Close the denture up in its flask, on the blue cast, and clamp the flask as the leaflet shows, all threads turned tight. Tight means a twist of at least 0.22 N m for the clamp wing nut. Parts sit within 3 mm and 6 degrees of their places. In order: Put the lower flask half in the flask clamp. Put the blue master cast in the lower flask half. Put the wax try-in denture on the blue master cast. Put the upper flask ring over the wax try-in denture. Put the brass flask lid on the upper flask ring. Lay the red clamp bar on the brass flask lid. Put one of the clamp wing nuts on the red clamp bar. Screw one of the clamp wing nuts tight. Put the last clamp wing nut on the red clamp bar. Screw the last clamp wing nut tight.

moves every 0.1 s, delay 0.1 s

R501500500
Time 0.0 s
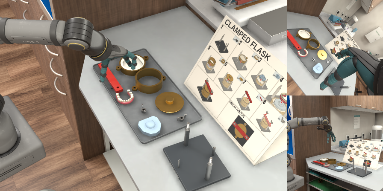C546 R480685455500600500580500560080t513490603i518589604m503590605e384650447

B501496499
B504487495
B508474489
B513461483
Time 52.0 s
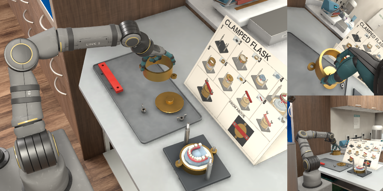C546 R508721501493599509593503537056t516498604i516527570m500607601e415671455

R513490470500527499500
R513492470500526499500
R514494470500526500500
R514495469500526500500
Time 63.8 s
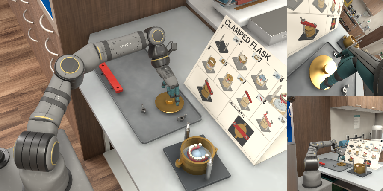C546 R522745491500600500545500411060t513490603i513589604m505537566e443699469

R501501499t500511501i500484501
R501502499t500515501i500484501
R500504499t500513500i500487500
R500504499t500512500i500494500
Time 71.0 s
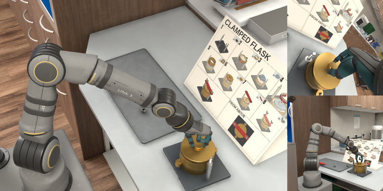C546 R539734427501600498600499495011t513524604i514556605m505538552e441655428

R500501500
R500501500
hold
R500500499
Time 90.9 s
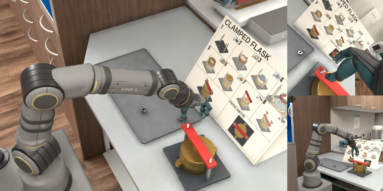C546 R536722446500600499591500542044t512511605i518568605m503568606e442652406

R490543561501497500500
R490545555501497500500
R492545546
R494542533500498500500
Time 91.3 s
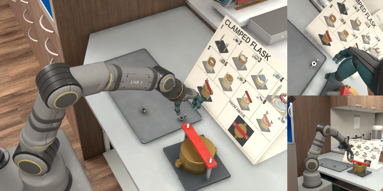C546 R533735464500600500589500545044t512511605i518568605m503568606e451655409

R496536522
R498524511
R499513504
hold
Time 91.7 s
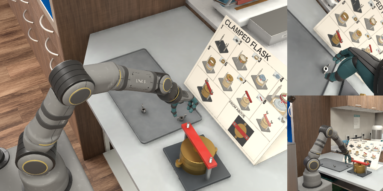C546 R531746472500600499589500546044t512511605i518568605m503568606e457658415

hold
R500500500
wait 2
Ri500501500m500499499
Rt500495501i499506501m500491496
Rt500487501i497514501m501477483
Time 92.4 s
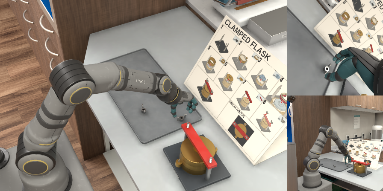C546 R531747472500600499589500546044t512511605i518568605m503567606e457658416

Rt501482499i496518499m501472468
Rt500483497i496515497m501479464
Rm501490473
Rm501497487
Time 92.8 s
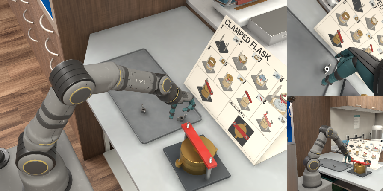C546 R531747472500600499589500546054t513495605i514585605m504539576e457658416

Rt500498500m501499495
Rm500500498
hold
hold
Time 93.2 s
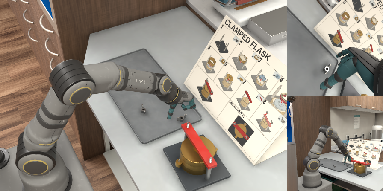C546 R531747472500600499589500546061t512489603i513589604m505536563e457658416

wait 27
R501501499t500506501i500493502
R501502499t500512501i500487502
R501504499t500515501i500483501
R501505499501500501500t500513500i500487500
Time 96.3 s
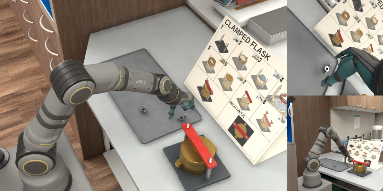C546 R531747472500600499589500546048t513497605i513580606m505537563e457658416

R500506499t500505500i500499500
R500507499t500509500i500493500m500500499
R500507500t500504500i500497500m501500500
R501507500t500508500i500492500m500500499
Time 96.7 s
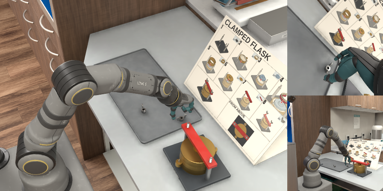C546 R531749471499600500589500546033t513508605i513571606m505537562e458659416

R501506500t501517498i501485498m500500497
R501506499t500499500i500501500m499500500
R500506500t500496500i500504500m500500501
R500507500t500494500i500506500
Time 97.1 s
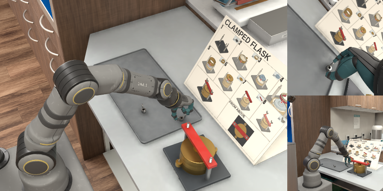C546 R531751471499600500589500546024t513514604i513565605m505537561e459660417

R500505500
Rt500499500i500501500
hold
hold
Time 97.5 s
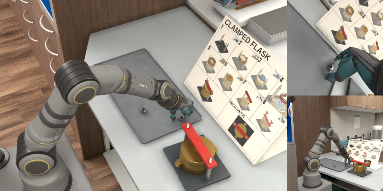C546 R531753471499600500589500546030t513510604i513569605m505537562e459660418

Rt500504500i500497500
Rt500506500i500495500
hold
Rt500504500i500495500
Rt500504500i500495500
Rt500504500i500495500
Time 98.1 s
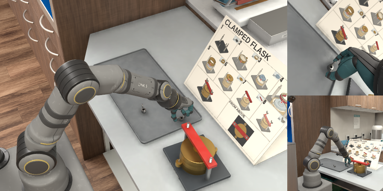C546 R531753472499600500589500546023t513515605i513564605m505537562e459660418

Rt499500500i500499500
Rt500504499i500496499m500500499
Rt501508498i501492498m500500497
Rt501511498i501490498
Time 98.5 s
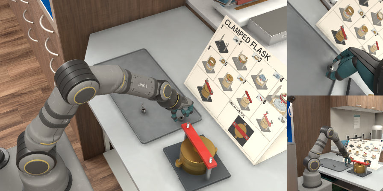C546 R531753472499600500589500546021t513516604i513562605m505537562e459660418

R501498500m500500497
R501491500t501511498i501490498m500500497
R501481499
R501469497m500500497
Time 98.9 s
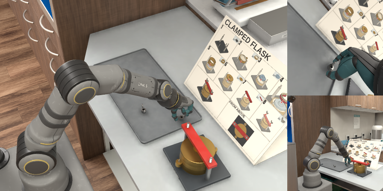C546 R531751472499600500589500546019t513517604i513561605m505537558e459660417

R501459494
R503450488
R505445481m500500498
R508444470e478489478
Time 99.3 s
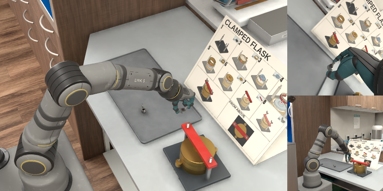C546 R532739469500600500589500546019t513517604i513561605m505537556e455657413

R510448460500499500500
R512457449m500501498
R514466442
R516475437
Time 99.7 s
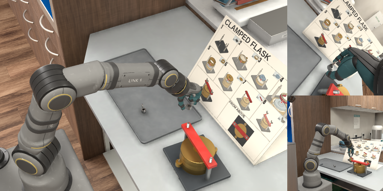C546 R535723457500600500588500547019t513517604i513561605m505537554e448654407

R517482434
R518486432
R517490431
R517494433
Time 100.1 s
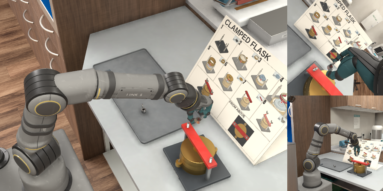C546 R540717436500600500588500547019t513517604i513561605m505538553e445653402

R515498438
R513503447
R511509456e507507479
R508514469e507507482
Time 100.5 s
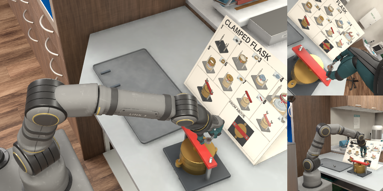C546 R545716417500600500588500547019t513517604i513561605m505538553e446654396

R505517480499500499500e506506486
R503513490
hold
hold
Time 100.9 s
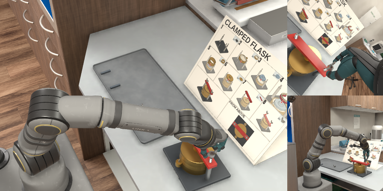C546 R546721411500600500588500547019t513517604i513561605m505538553e448656391

hold
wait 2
R500500500501500501500
hold
R500502499
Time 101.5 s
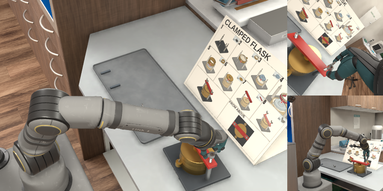C546 R546721411500600500588500547019t513517604i513561605m505538553e449656391

R500504500
R500505500
R500505500
R501504500
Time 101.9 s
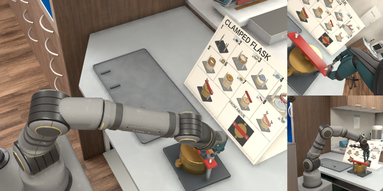C546 R546722410500600501588500547019t513517604i513561605m505538553e449657390

R501503500
R501503500
R500503500
R500505500
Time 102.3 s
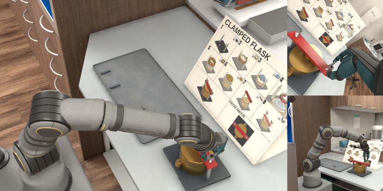C546 R546724410500600501588500547019t513517604i513561605m505538553e449657390

R500506500
R501506500
R501505500
R500504500
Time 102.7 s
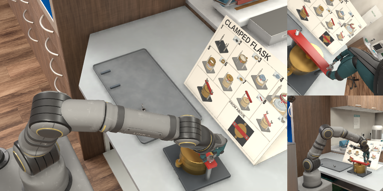C546 R546725410500600501588500547019t513517604i513561605m505538553e450657390

R500504500
hold
hold
hold
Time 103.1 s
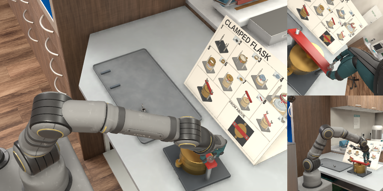C546 R546726410500600501588500547020t513517604i513562605m505538553e450657389

R500500500t500505499i500495499
Rt500499500i500499500
R500499500i500501500
R501497500t500498500i500501500
R501491500500500501500t500498500i500502500
R500485500500498501500t500497500i500502500
R499481499498495503500t500491500i500509500m500499503
R497481497497491504500t500490500i500509500m500500505
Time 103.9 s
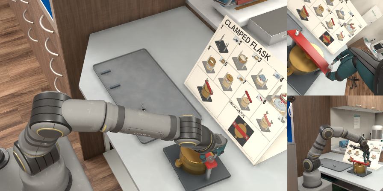C546 R546725410499600501588501547024t513514604i513565605m505538553e450657390

R492487492495488506500t500493500i500507500m500500505
R488494488495485507500t500498500i500502500m500500505
R485499485494484508500i500499500m500500504
R485501485495485508500m500499504
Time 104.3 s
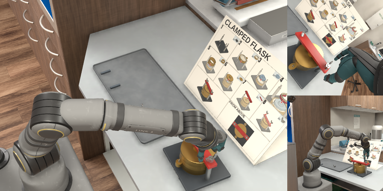C546 R544720408494600496582507557036t513506604i513573605m505537558e450658389

R489501489496489506500
hold
Rm500500501
hold
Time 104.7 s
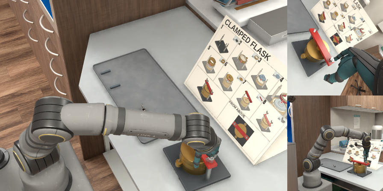C546 R540720404488599490573515567034t513507604i513572605m505536562e451659387

R500500500
hold
Rt504502501i500503500m500500501
Rt526516499i501513498m499499513
Rt544537489i505533490m498524538
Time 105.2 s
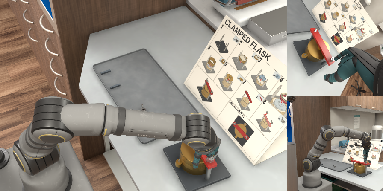C546 R540720404488599490573516567034t515508605i513573605m505536563e451659387

Rt543555473i508541481m498568537
Rt518563462m499587514
Rt493552466i506517488m500570491
Rt485531478i503506494
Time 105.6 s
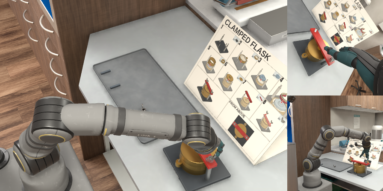C546 R540720404488599490573516567031t563566577i520614589m503605602e451659387

Rt489512492i502501499m500508494
Rt496499504i501494505m500482511
Rt494491511i502489509m501433510
Rt487485515i502482512m501412478
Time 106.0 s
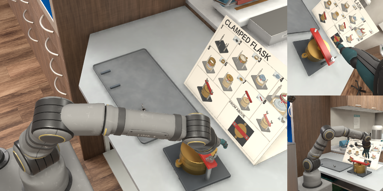C546 R540720404488599490573516567016t549584565i522612591m503614598e451659387

Rt480484512i502485509m501430455
Rt483488506m500469455
Rt489495501i501498501
Rt496497500i500499500m500500493
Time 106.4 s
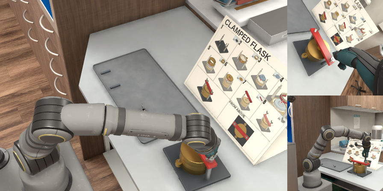C546 R540720404488599490573516567000t529568579i524592603m504533561e451659387

Rt500498501i500501499m500500495
R500502500t500498501i500500499m500501496
R500506500499500500500
R500511500
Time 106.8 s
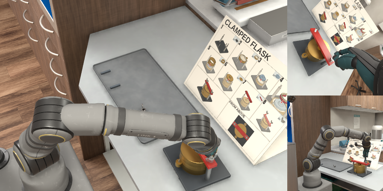C546 R540720404488599490573516567000t528566579i524590604m504533555e451659387

R500513501
R500513501
R500510500
R503507499
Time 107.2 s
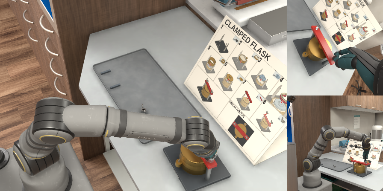C546 R540724404488599489573516567000t527566580i524589604m504534554e452659387

R507504499
R511502495
R514501489i500503498
R512500483
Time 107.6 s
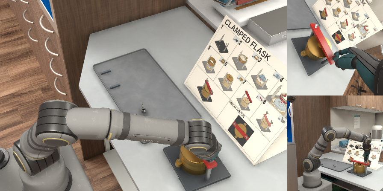C546 R541726404488599489572516567000t527566580i525589604m504534554e453660386

R507500476500500499500i499504498
R498501475i498504497
R487501477i498503497
R479501486i498503497
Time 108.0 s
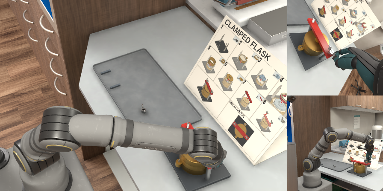C546 R543726397489599489572516567000t527566580i524592603m504534554e455662383

R475500495i499502497
R476500507i500500497
R480500516i501497499
R488500523i501497500
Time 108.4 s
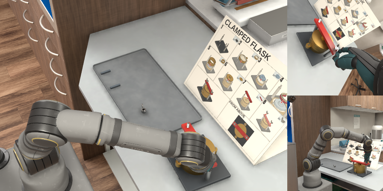C546 R536726396489599489573516567000t527566580i522595599m504534554e449659385

R498500526
R508500525i503503499
R517501520i503500501
R524501511i503501501
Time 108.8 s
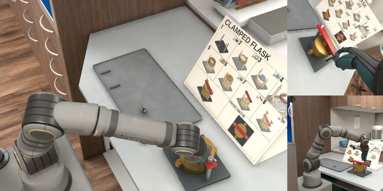C546 R535726403489599489573515567000t527566580i522592600m504534554e447657388

R526501501i502500501
R524500491i502503500
R518500482i501502500e515513487
R510500477i499502500
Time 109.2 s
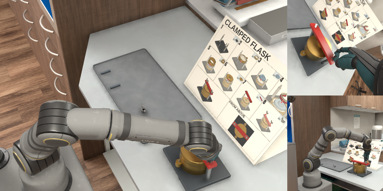C546 R542726403488599489572516567000t527566580i527592601m504534554e454660386

R500501474i499501500
R490501477i498499501
R481500484i498499501
R476500493i497498501
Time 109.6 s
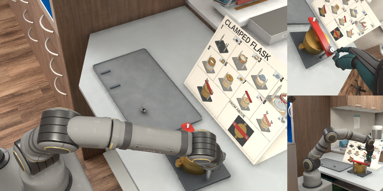C546 R542726396489599489572515567000t527566580i527596600m504534554e454662383

R475500503i497497502
R478501513i498496502
R485501520i499495502
R494501525i501495502
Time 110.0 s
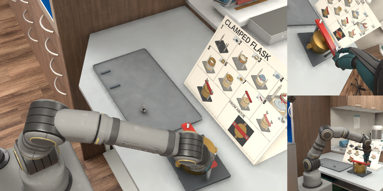C546 R535726396489599489573515567000t527566580i522595601m504534554e448658385

R504500526i501496502
R514500522i502498501
R522500515i502499500
R525500505i503499500
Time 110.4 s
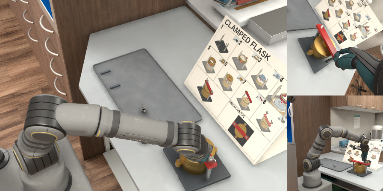C546 R536726404489599489573516567000t527566580i522587604m504534554e448657387

R526500495i503501499
R521500485i502503499
R513501477i500505498
R503501474i500505498
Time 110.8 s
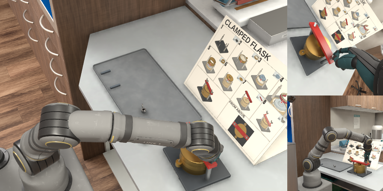C546 R543726403488599489572516567000t527566580i527587603m504534554e454661385

R493501475i499506498
R484500480
R477500488i498501500
R475500499i497499501
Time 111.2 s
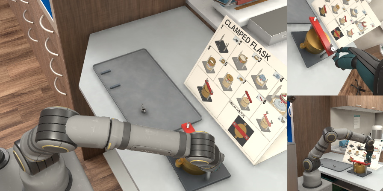C546 R541727395489599489572515567000t527566580i527597600m504534554e454662383

R476501509i497498501
R482501518
R491500524i500496502e493494508
R501500526i501495502
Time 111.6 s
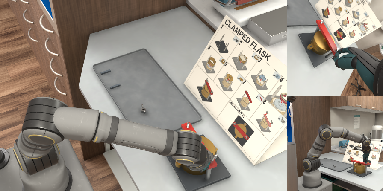C546 R534727397489599489573515567000t527566580i520596600m504534554e447658386

R511500525i503496501
R519500518
R525500510
R526500498i503503499
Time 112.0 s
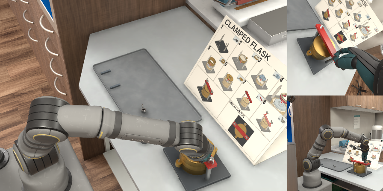C546 R537727404489599489573516567000t527566580i523588603m504534554e449658387

R523501488i502504499
R516501480i501504499
R507501475
R497501475i499502499
